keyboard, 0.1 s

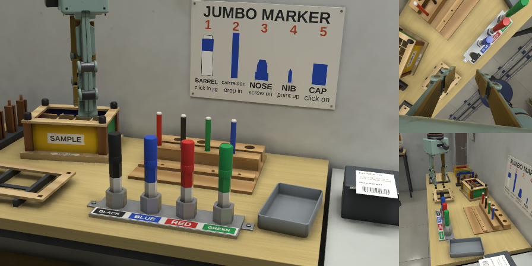R -207 285 991, -1 100 0, 32 0 -95, 62. Camera 508, 1 33 94, 100 -2 0

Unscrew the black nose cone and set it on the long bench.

> d6 f1 s1 e9 x22
